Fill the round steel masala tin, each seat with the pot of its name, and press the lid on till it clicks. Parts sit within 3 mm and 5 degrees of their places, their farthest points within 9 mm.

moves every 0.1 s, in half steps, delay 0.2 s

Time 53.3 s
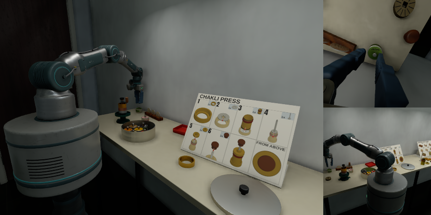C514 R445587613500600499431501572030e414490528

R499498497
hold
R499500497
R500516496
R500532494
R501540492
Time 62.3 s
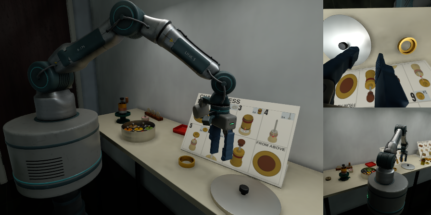C514 R547583393500600501460499592047e467467414

R547540433
R533530453
R518518473
R507506488
hold
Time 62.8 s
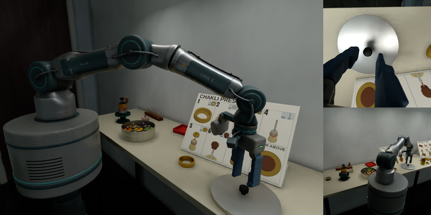C514 R560592375500600501460499592047e474494404

hold
hold
hold
hold
R496496505
R495496507
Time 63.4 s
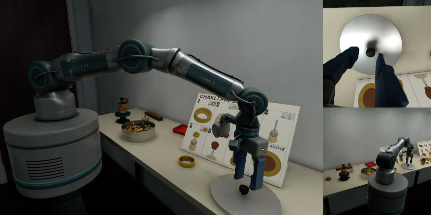C514 R560593374500600500460500592047e475497403

hold
hold
hold
R498508499
R498518495
R498526495
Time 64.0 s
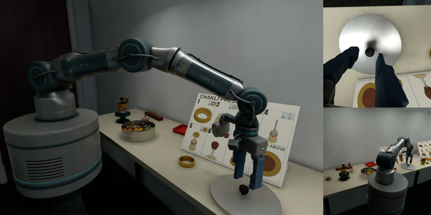C514 R560593375500600500460500592047e475496403

R500526496
R499526497
R499522497
R497514497
R499506497
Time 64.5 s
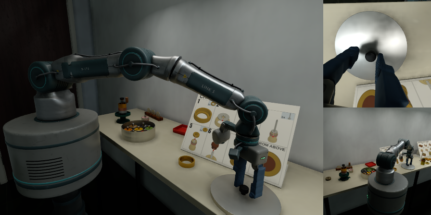C514 R561600373500600500460500592047e475503402

R498500499
hold
hold
R497496503500502500474
hold
